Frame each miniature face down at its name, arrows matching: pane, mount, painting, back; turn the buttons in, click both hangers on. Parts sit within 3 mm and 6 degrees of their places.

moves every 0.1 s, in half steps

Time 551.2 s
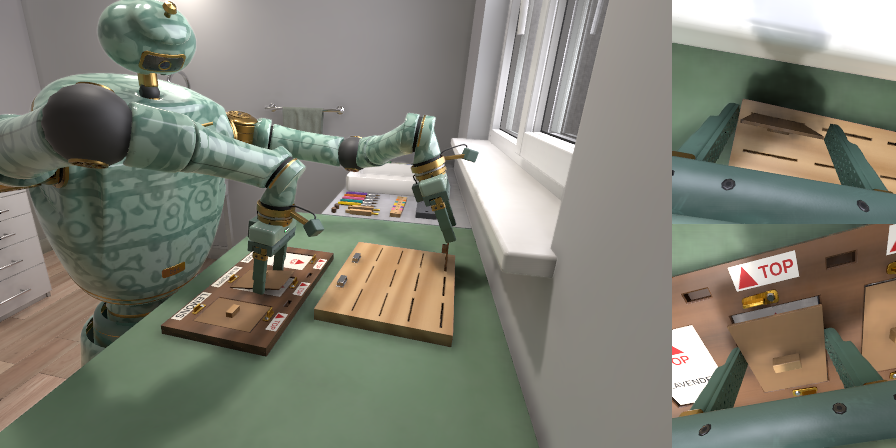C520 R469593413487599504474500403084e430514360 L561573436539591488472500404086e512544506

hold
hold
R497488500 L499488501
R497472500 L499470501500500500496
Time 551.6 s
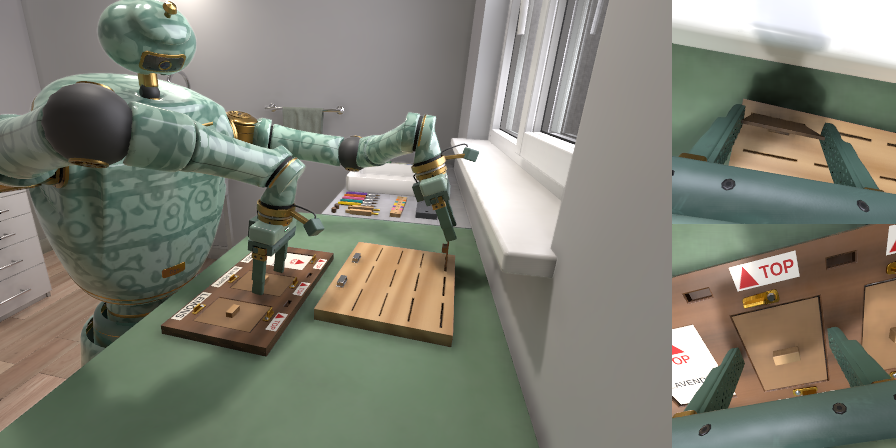C520 R469592413487599504474500403084e430513360 L562573436539591489473500404075e512543506

R507454498498500493505 L497450500
R522438496493502481500 L497434500
R538436493491502468500 L497416500
R550440491488502460500 L496396499
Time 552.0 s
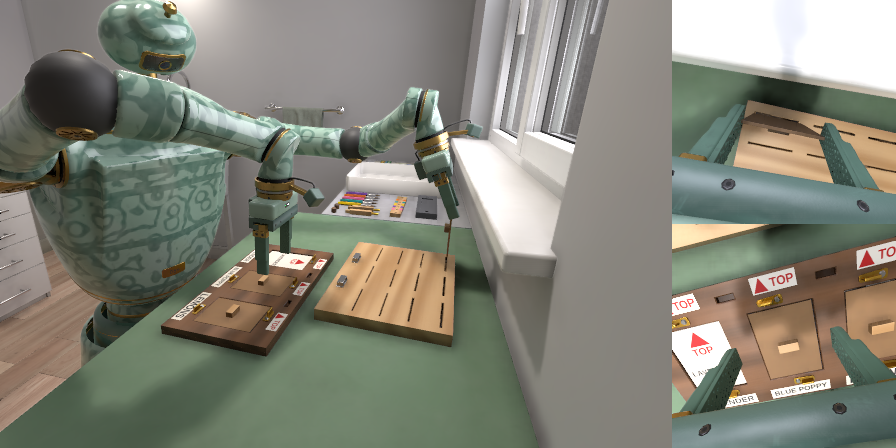C520 R474580412500600500474500404089e427505360 L561559436539591489473500404075e512536504

R557444489486502453500 L473408479500502506500
R559444488486502450500 L437446450504502514500
R559442488486502450503 L415476427507502519500
R556442488486502453500 L407488421508502521500
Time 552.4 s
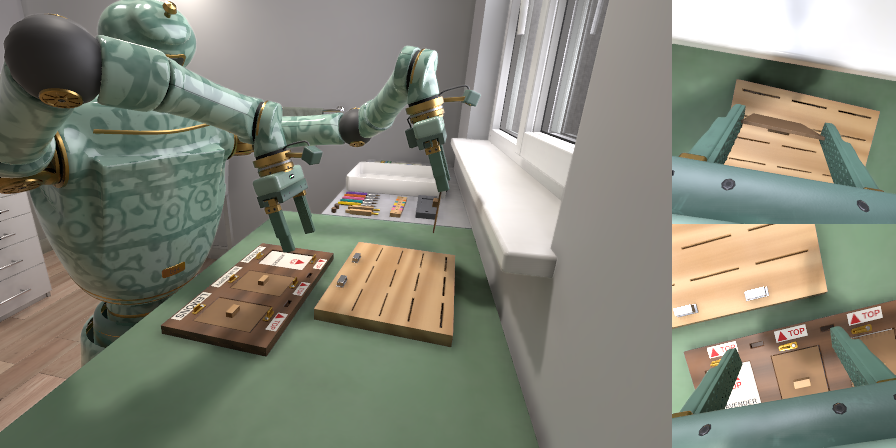C520 R487568410536593489472499404092e424496362 L550546427531595491471500404075e512524494

R556442488486502453500 L404490421506502521500
R556440488486502450500 L402490421504502522500
R553442488486502453500 L409490425506504521500
R548446491487502457500 L415490430505504518500
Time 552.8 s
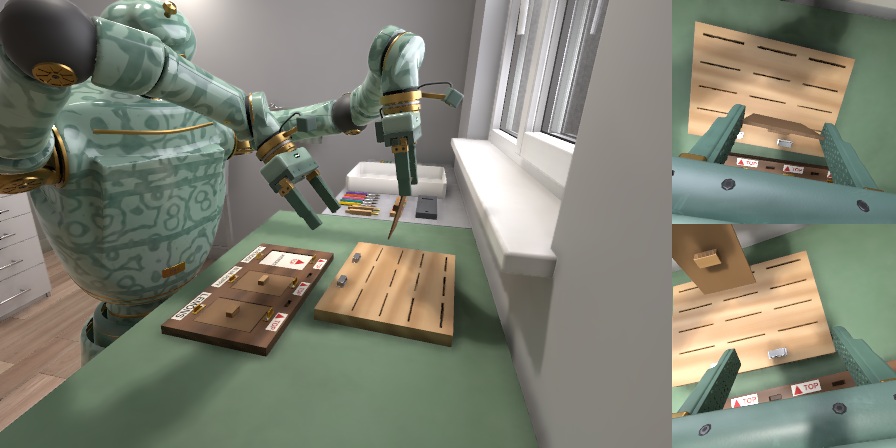C520 R499555407565573479469499405092e422491364 L530544410515599496469501405075e507515479

R538454493491502465500 L431492445502502515500
R527468497493502475500 L451494462502502513500e479492460
R515482498495500485500 L472496478e487500472
R506492500 L488500492500500503500
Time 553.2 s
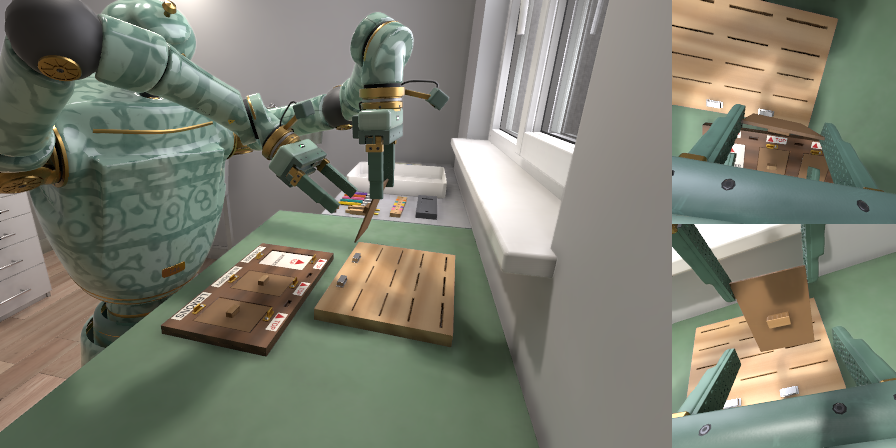C520 R506548406578558474468500405092e422490366 L519543401506600498468500405075e502512469

hold
hold
hold
R510500495500500500497
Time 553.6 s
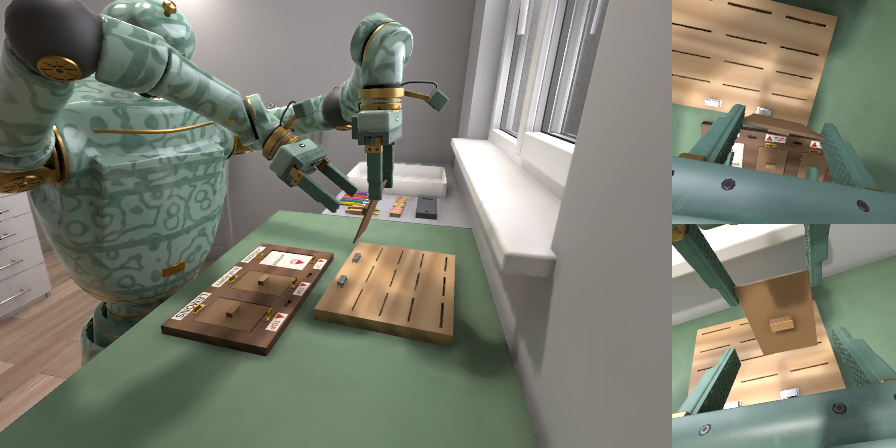C520 R506548406578557474469500405092e422490366 L518543401506600498468500405075e503513469

R526502491500500500494
R539504486 L500498500
R543504485500502500500
R538504488
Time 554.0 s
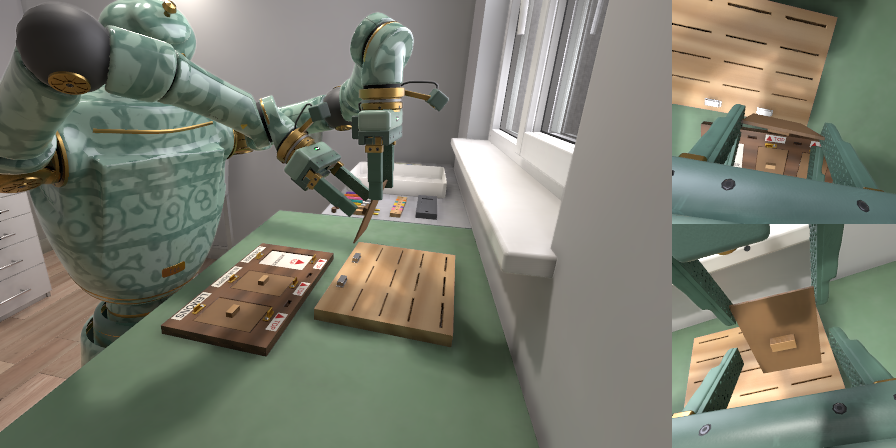C520 R514549403577558474468500405086e425494366 L519543401506600498468500405075e502513469

R528502493500500500500
R514500496
R504498498500500500487
hold
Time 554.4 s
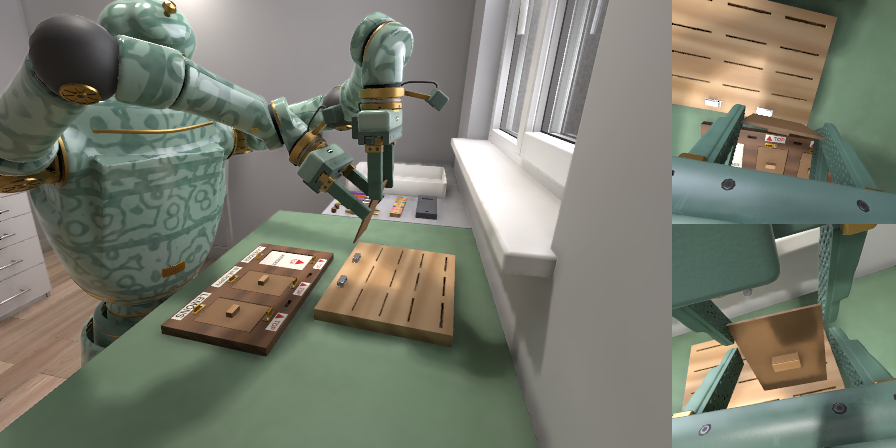C520 R518550402577558474468500405086e427496366 L518543401506600498468500405075e502512469

hold
hold
R497498500499500499497 L499498501500500500511
hold
hold
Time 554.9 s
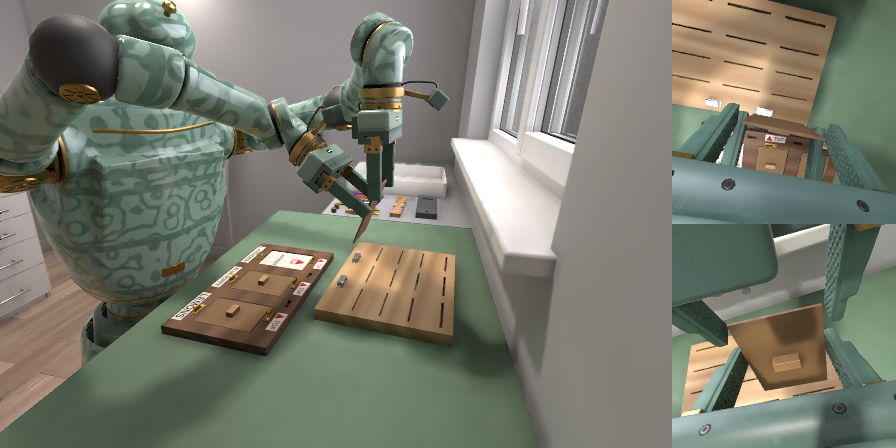C520 R518550402577558473468500405075e427496366 L518543401506600498468500405086e502512469

hold
L497496500
L497478500
R497500503 L502458504
R484512510502500504500 L525446523
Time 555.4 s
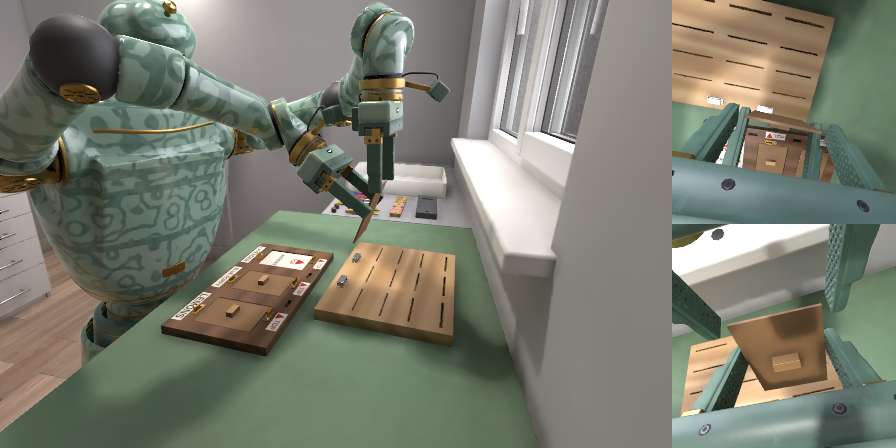C520 R518550402577557473468500405075e427496366 L519538401506600498468500405086e501509469

R467528519503500508500 L555444541
R450542539509498524500 L574454549
R433550555512498540500 L575466551
R422552567513498549500 L559476542
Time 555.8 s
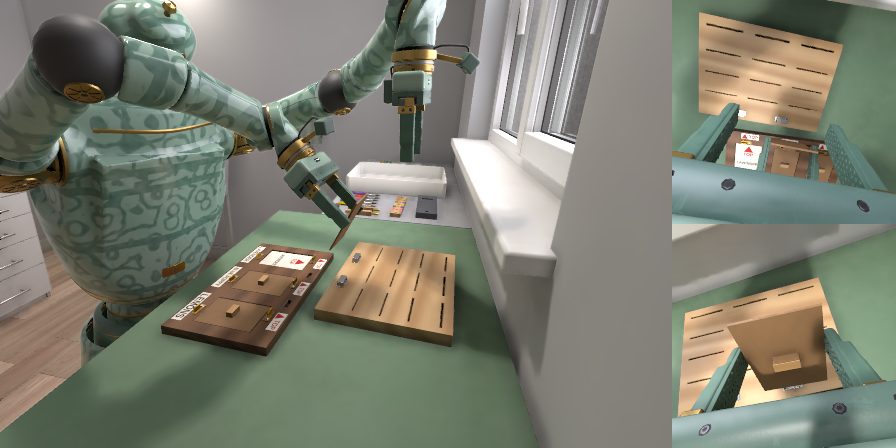C520 R507558409567571478469500405075e427496368 L533529410505600498468499405086e500504471

R417554573515498553500 L541484529
R414552573516496554500 L518492513
R411552573518496556500 L504496504
R411552576518498556500
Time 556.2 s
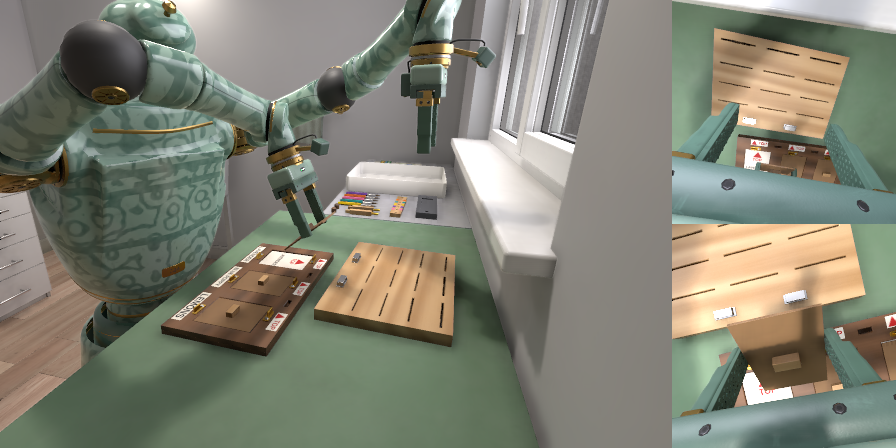C520 R491568423539591487471499404075e431497374 L539527414506600498468499405086e499503470

R411550576518498556500
R416544570516498551500
R426542563513498546500
R450540544509498532500
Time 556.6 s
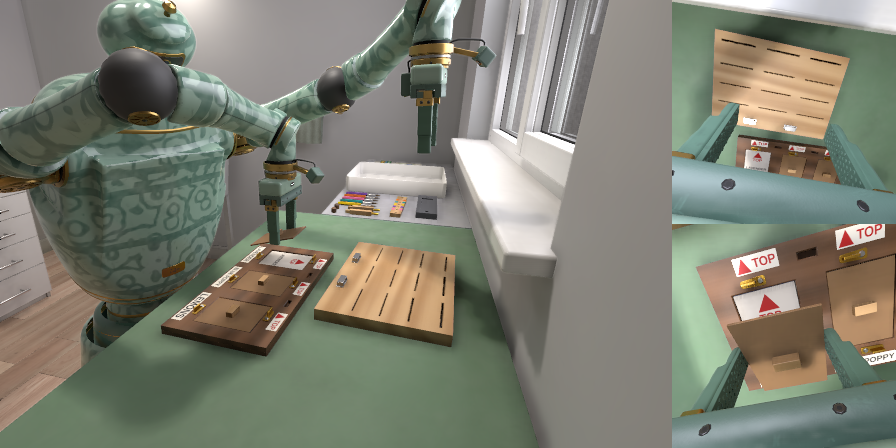C520 R471580440497600500473499404075e437504380 L539527414506600498468500405086e499503470

R473536524507498517500
R488520508
R496506502501500501500
hold
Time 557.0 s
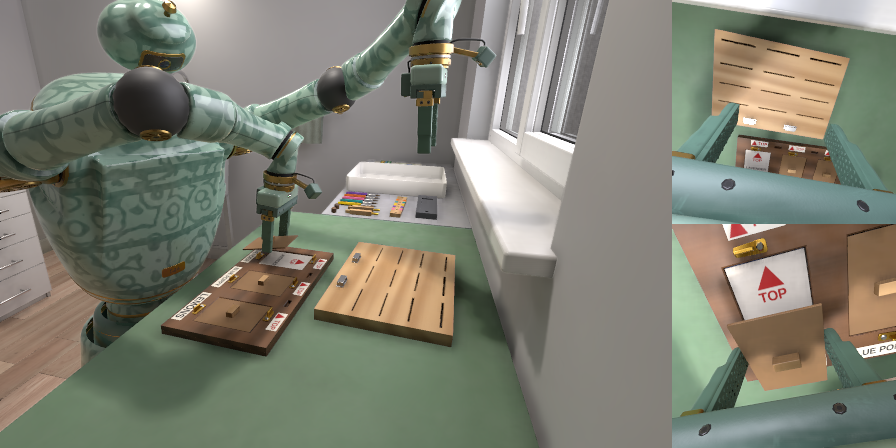C520 R468585443490599503474500403075e439509381 L539527414506600498468500405086e499503470

R500498500
R503498500
R515504495500500503500
R529512491502500504500
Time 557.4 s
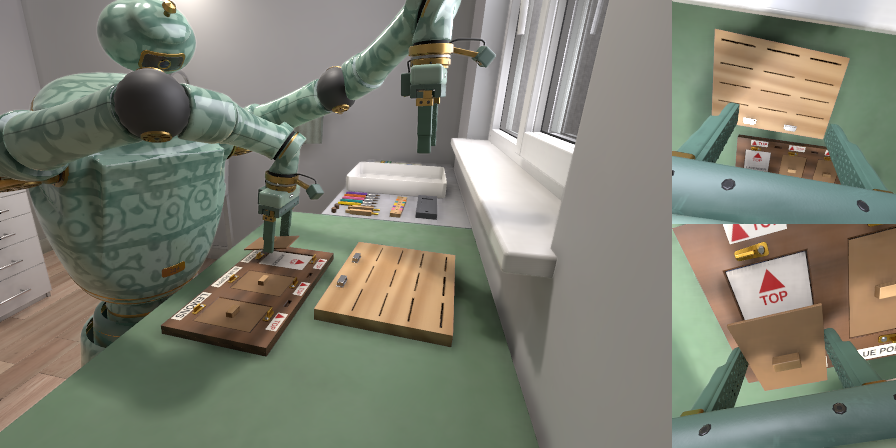C520 R469585443489599503474500403075e439510382 L539527414506600498468500405086e499503470

R538520491503500505500
R539524492503500505500
R524524494502500504500
R506522500
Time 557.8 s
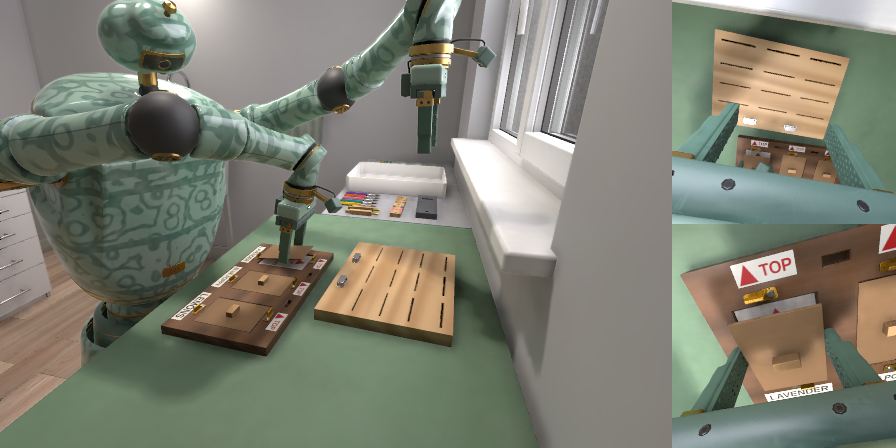C520 R477591441484599505474501403075e441517383 L539527414506600498468500405086e499503470

R496514502
R497504500499500499509
hold
hold
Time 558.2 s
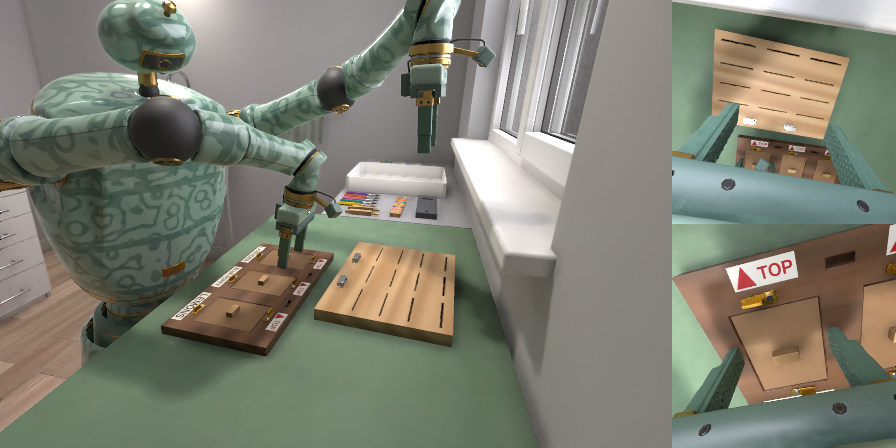C520 R476593441484599504474500403084e441518384 L539527414506600498468500405086e499503470

hold
R499494501
R497478500
R491460495 L496500502500502500493
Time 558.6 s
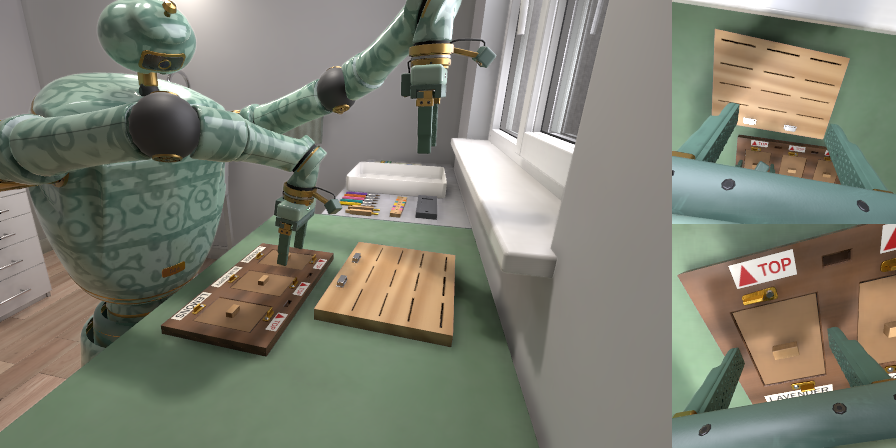C520 R476589441485599504474500403084e441516384 L539527414506600498468500405081e499503470

R466450475 L482510505500510500500
R439446451 L464524511500518500483
R420450437 L440540519501532499500e534518576
R409456428 L420556528503544500481e533524583
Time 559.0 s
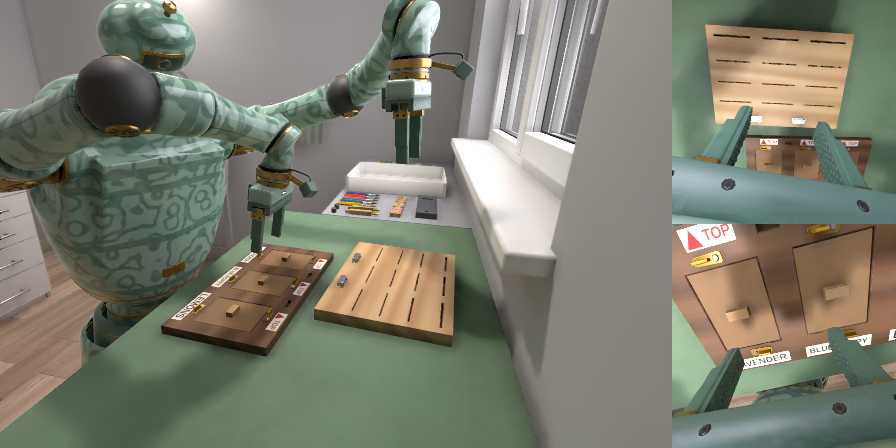C520 R463579430486599505474501403084e434506371 L529534417507600497451501413047e505506480

R402456424 L403568534503550503500e531542573
R402456424 L397572535504554504483
R403458425 L396574536504556504500
R403458425 L395572538504556504492
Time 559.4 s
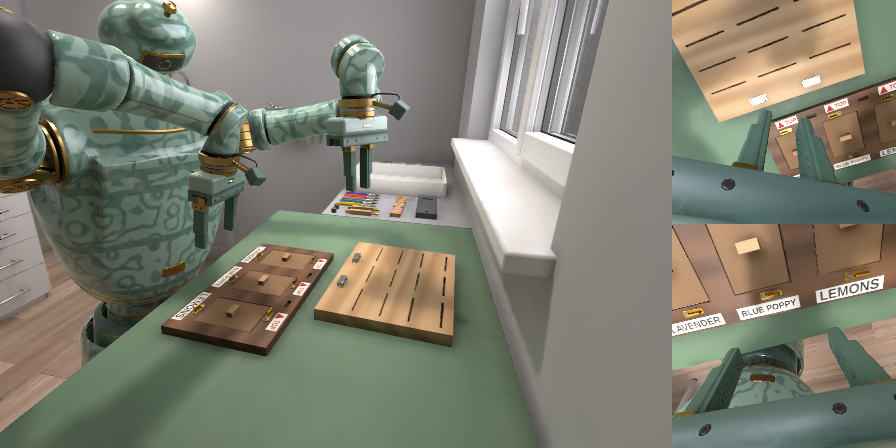C520 R442569413486599505474501403084e416497352 L507549425505600497421502439018e510516494

R403458425 L395572538503556503500e511558523
R405458424500500503500 L393574536503556503500e508560512
R412460430 L396572536504556504500e504560504
R418464438 L396574536504556504500e501562493
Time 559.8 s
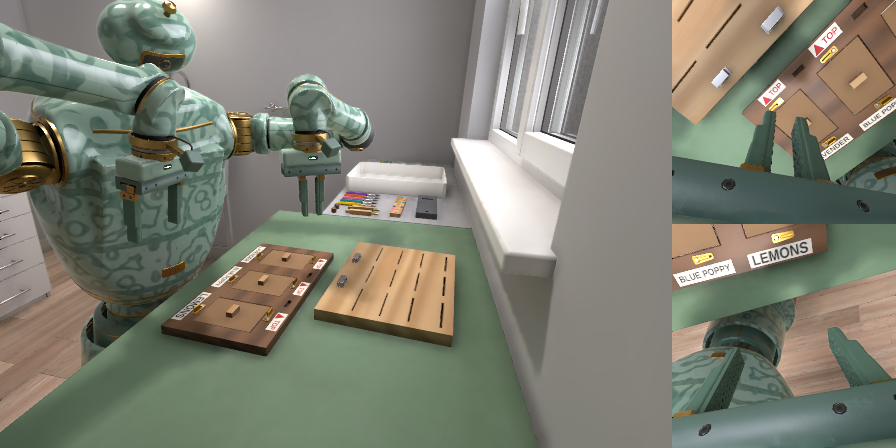C520 R423561397486599505474502403084e391494338 L485565433503600498403502476018e512528498

R439474454 L396574536503556503500e499562486
R458484469 L396574536503556503500e494564476
R481492486 L406568534503550503500e491560471
R493496496 L415562529503544503500e488558468
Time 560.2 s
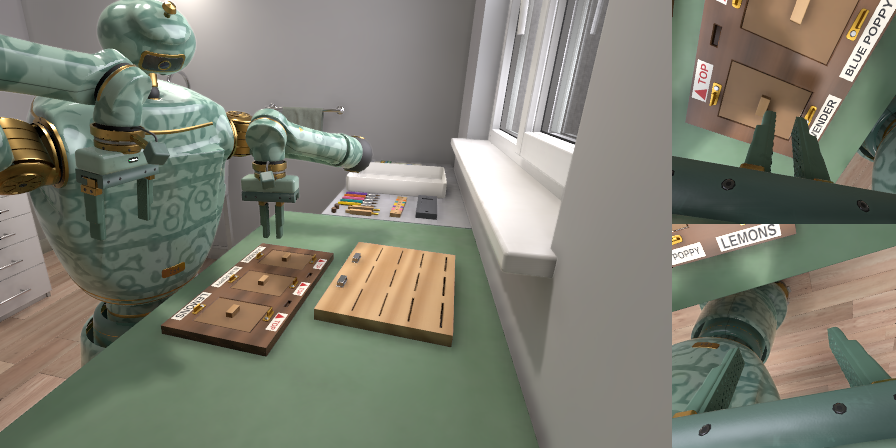C520 R416558392485599505474501403084e377494334 L464581440501600499401501515018e511542493

L443554519503530503500e487554478
L472542510501516501500e488544492
L490522505e494524500
Le499508501
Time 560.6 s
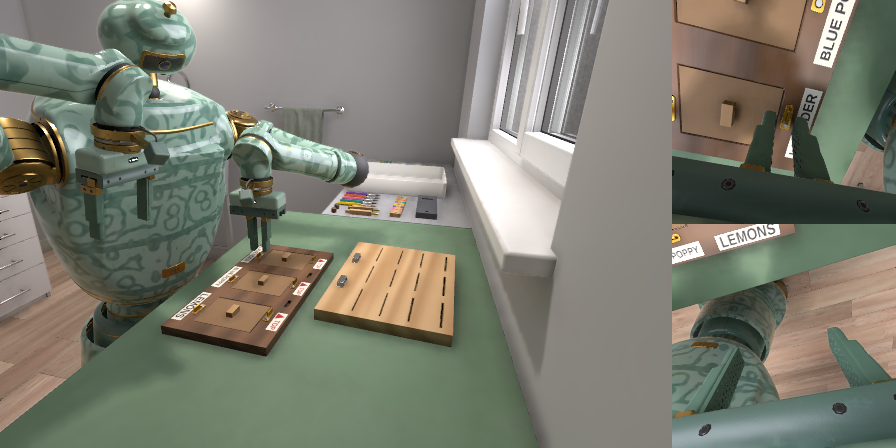C520 R416557391485599505474501403084e377494334 L458588442500600500403500526018e509551490

hold
hold
L496506499500502500497
L491514498499502501496
L493516499
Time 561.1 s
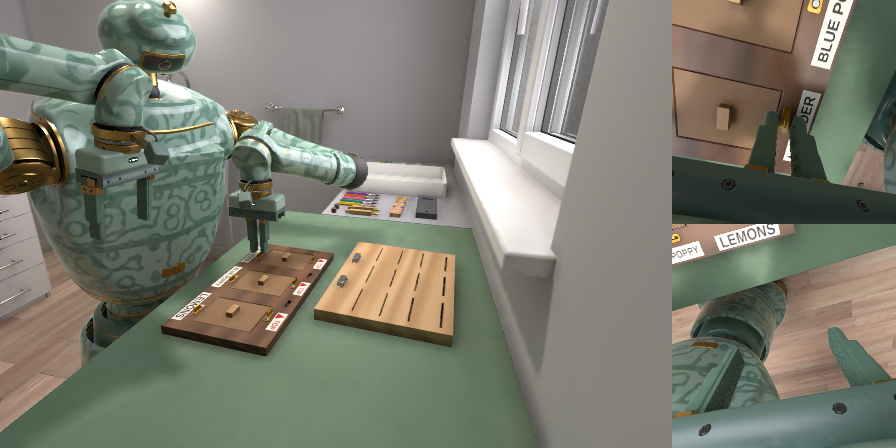C520 R416557391485599505474501403084e377494334 L457589442500600500404500527014e509553490

L497516500499500501486
hold
R500500500 L499508501
L499512501
